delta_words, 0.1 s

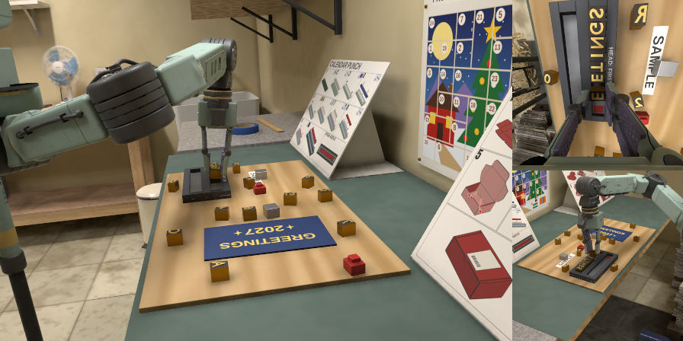R -111 252 922, -12 99 -1, 98 12 14, 25. Camera 1177, -2 28 96, 100 7 0

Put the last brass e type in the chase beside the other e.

R left 1 down 3 away 1 tipaway 0 close 4
